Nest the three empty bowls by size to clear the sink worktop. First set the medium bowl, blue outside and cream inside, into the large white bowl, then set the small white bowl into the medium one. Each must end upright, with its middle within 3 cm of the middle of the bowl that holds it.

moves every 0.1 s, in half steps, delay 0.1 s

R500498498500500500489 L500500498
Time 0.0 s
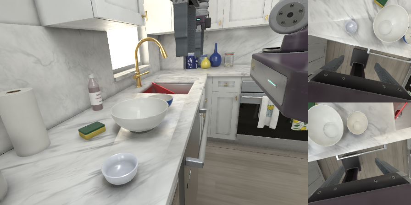C519 R548516436500600500534500594110e592418401 L520507352500600500534500594110e564417312

R497506504498504502500
R490516513495508503479
R480532527493512505500
R468546542493516505489
R460558555493518507500
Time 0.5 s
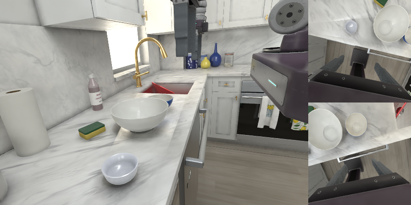C519 R544522441497600495542505591077e586421408 L520507352500600500534500594110e564417312

R455564560491518507489 L500498500
R455566564491520509500
R455566564491520509489
R455566564491522509500
R455566564493522509489
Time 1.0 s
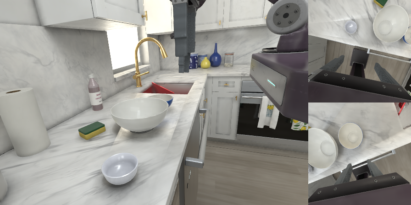C519 R532540458490599486556517581055e573436428 L520507352500600500534500594110e564417312

R455566564493522509500
R453568562493520509500
R456566552493518509500
R462560543493518509500
R472548528495518509500
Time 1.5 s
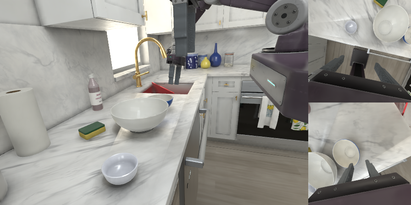C519 R521557473481596480568527568044e567459442 L520507352500600500534500594110e564417312

R482534514495516507500
R492518503497512506500
hold
R500498498
hold
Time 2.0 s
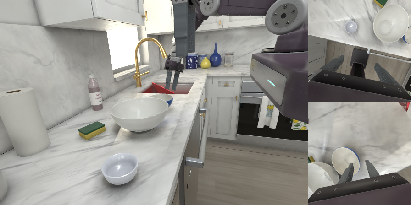C519 R518562475476595479573532561044e567465445 L520507352500600500534500594110e564417312

hold
R500498498
hold
R499506494
R495518491
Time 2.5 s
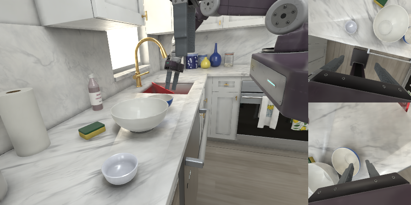C519 R518563475476595479572532561044e566465445 L520507352500600500534500594110e564417312

R491532491
R490542488
R490542488
R491536491
R493524491
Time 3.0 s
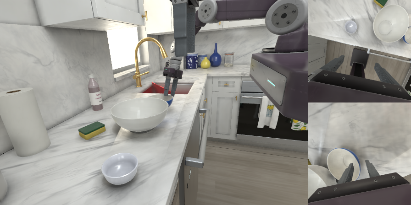C519 R515573473476595479573532561044e564472445 L520507352500600500534500594110e564417312

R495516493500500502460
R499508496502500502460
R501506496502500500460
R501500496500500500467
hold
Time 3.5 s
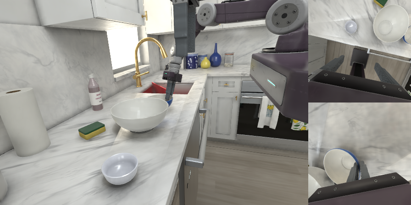C519 R514576472476595480572532561011e563474445 L520507352500600500534500594110e564417312

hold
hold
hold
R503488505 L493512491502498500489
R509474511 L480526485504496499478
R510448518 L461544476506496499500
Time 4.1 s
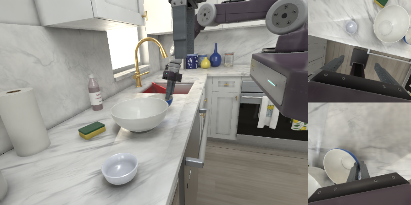C519 R515574474476595480572531561011e564474446 L518510351501600501533499594088e562417312

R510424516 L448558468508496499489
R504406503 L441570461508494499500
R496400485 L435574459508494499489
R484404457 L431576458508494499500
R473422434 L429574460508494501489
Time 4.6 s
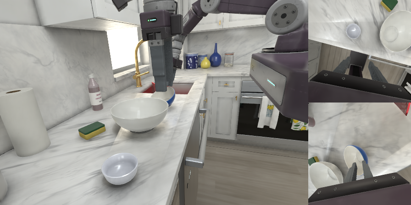C519 R514552473475595480572532561014e566458441 L502528342503600509528491595066e546423315

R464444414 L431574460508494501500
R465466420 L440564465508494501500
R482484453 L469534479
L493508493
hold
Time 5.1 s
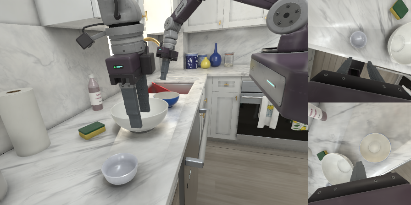C519 R508544458476595480572531561000e564448433 L490541336504599514525486596055e533430313

R506498501500500500500 L506498503500500500500
hold
R502500500500500500511 L499500496
R510508512500502500500
R524516528500504500522
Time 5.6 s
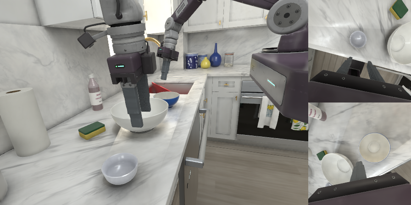C519 R509545460476595480573532561011e565449433 L490541336504599514524486596055e533430313

R544526549500504500500
R560534565500504500511
R566540576500506500500
R564542576500506500509
R557542569500506500500
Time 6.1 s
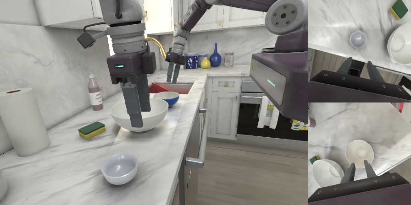C519 R523554477475595480575532557042e571457444 L490540336504599514525486596055e533430313

R547540553502506500500
R530536532
R514526516502504500500
R505512505
hold
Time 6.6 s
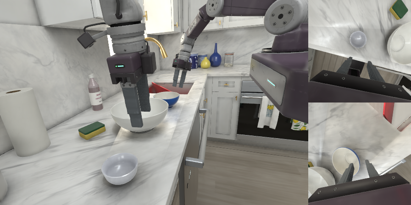C519 R530562485473595481577533554042e574465450 L490540336504599514525486596055e533430313

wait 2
L502498498
hold
R503496496
R503496494
hold
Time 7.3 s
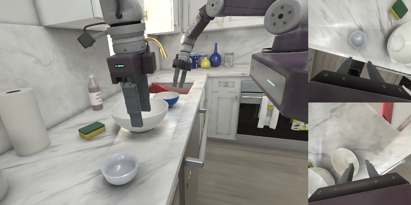C519 R530562485474595481577532555042e574465450 L490540336504599514525486596055e533430313

R501496496
hold
hold
R499508496
R493520493
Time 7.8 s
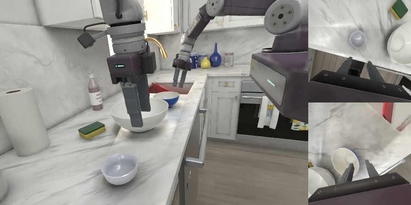C519 R530562485474595481577532554042e574465450 L490540336504599514525486596055e533430313

R489534490500500498500
R486544488
R488544488
R490538488
R493526493502500500500
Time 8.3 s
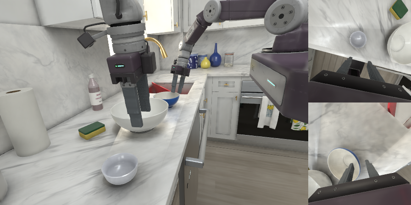C519 R526572483475595481578532554042e571473450 L490540336504599514525486596055e533430313

R497516495502500500460
R499508496502500500460
R499504496500500500460
R501502496500500500478
hold
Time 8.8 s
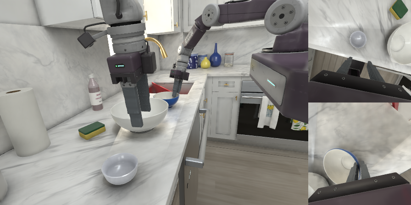C519 R525576482475595482578531555012e570475450 L490540336504599514525486596055e533430313

hold
hold
hold
R499486496 L493510493502498500495
R497470492 L480526487504496501489
R491446481 L463544479506496499500
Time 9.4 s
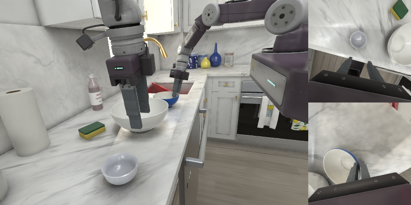C519 R525574482475595482578530555012e569472449 L488543335504599515523485596044e531432313

R486424468 L450558469506496499495
R478412453 L441568463506496499500
R474408442 L439572463508494501496
R467410433 L446570470508494501500
R464416428 L455564477506494501500
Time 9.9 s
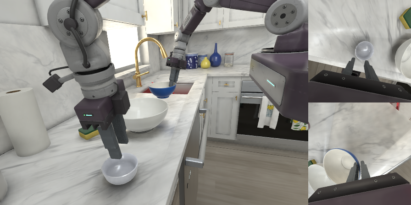C519 R519554470475595483578530555012e568453440 L473560328505598522519478596035e515448308

R461428422 L471550488506496501500
R457442415 L485532494506496501500
R453462406497500504500 L494514497
R451484402
R451508402
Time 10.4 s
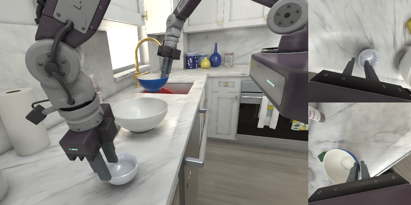C519 R507542448475595483578530555012e565441425 L469568326505597525516474595035e510456306

R451526406
R452542410
R457550417 L502500500
R465554432
R475552448
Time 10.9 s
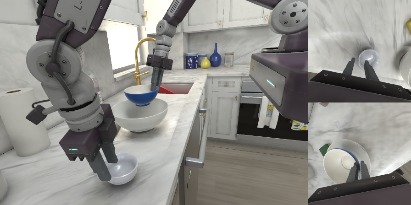C519 R495554426475595483578530555012e554446416 L469569326504597525516475595035e510456306

R484542468
R492530483
R499514496
hold
hold
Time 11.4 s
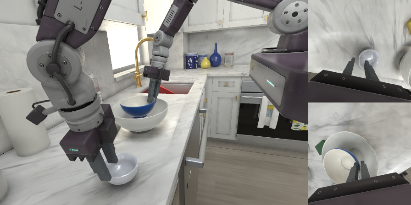C519 R492561421475595482578531555012e550450415 L469568326504597525516475595035e510456306

hold
R502498498498500502500
hold
R502496500
L504496499
R502496500499500504500
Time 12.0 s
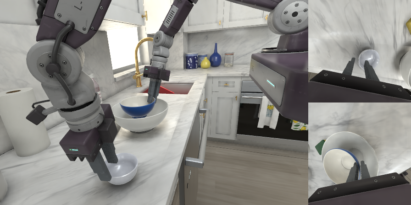C519 R492561421475595482578531554012e550450415 L469568326505597525516475595035e510456306

hold
hold
hold
R502510500 L502508502
R500524502 L501520504
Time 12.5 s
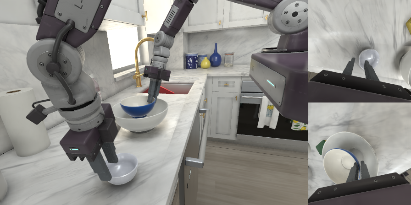C519 R492562421474595482577532555012e550451415 L469569326504597525516475595035e510457306

R500536502 L501530508
R500540502498500500500 L501536508
R502538500 L501532506500500502500
R502530498 L503526506
R504520499 L505518505
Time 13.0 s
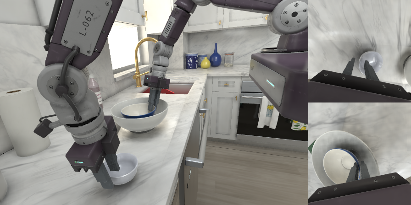C519 R492573421475595481578531554012e547459417 L469577328504597525516475595035e508463307

R502510498 L504510503500500500466
R502504500 L504506501
R502502500500500500510
L500500500
hold
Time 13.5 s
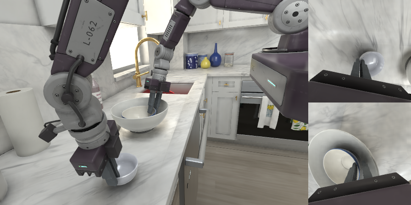C519 R492575421474595481578532555022e546461417 L469579329505597525516475595006e507464308

hold
R502498498 L500500500500500502500
hold
hold
hold
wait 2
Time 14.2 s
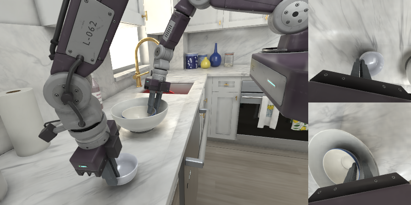C519 R492575421475595481578532555022e546460417 L469579329505597525517475595006e507464308

R502500502
hold
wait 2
R506484501 L501488504
R511468506 L501472508
R519446511 L505450523500496500500
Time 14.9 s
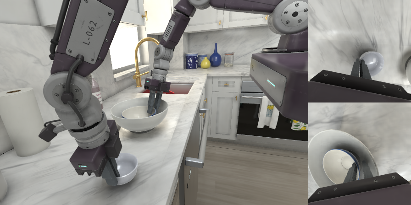C519 R492573422475595481578532555022e547458418 L469578329504597525517475595006e508462308

R524428516 L511434538500494500500
R531412523 L514422557500492500500
R536406529500500500540 L514418571502492500500
R543408538500500500540 L513420579502490500500
R548416547500500498540 L515426583502488498500
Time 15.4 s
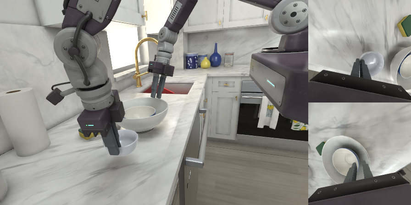C519 R499552428474595482577532554039e559442418 L471560343502597525511475596006e516449316

R554432560500498498540 L514432587502488498500
R559450571498498498540 L515440591502488500500
R559470571498500500518 L517458597502486500500
R551486566 L517478605502486500500
R537496550 L517502605502486500500
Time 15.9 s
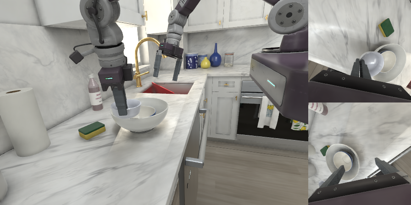C519 R513539444473594481577533554110e570436424 L475546367499597524499476597006e524445328

R526500532 L515520605502486500500
R514500514 L514532601502488500500
L515538597504490501500
L512540585504490501500
L511540566504490501500
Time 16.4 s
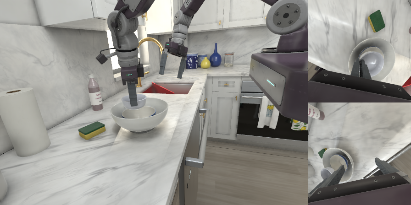C519 R517539451474595481577532554110e571437426 L479553394497597524488476596006e525457343

L506534541504492501500
L503528521
L501516506502498502500
hold
hold
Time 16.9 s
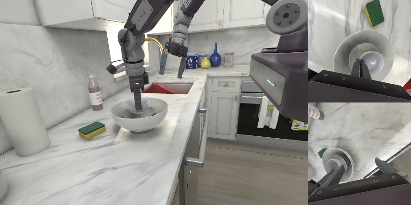C519 R517539451474595481577532554110e571437426 L480560403495597525483475595006e525464348

R502498498
hold
hold
hold
R501498494 L501498494
hold
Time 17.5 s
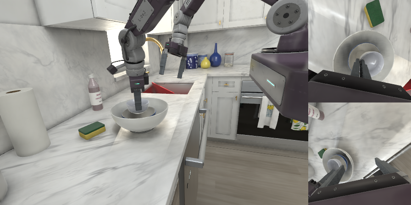C519 R517539451474595481577532554110e571437426 L480560403495597524483475595006e525464347

L501496494
L501496496
hold
hold
L503514496
L503530494502500498500
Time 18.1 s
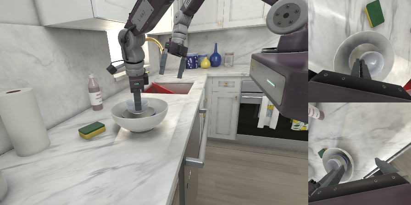C519 R517539451474595481577532554110e571437426 L479560402494597525483475595006e525464347

L503544494
L503548496
L501546496
L503536496
L503524496
